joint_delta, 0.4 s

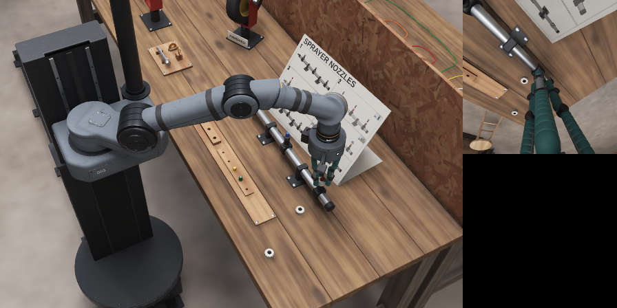R joints -39 -25 61 49 -23 80 -140, 416 555 117, 3 4 -100, -1 100 4, 25. Torso joints 789. Base. Camera 1163 -137 1426, -56 29 -77, 46 89 0

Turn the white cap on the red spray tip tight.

R490514493515508486976494
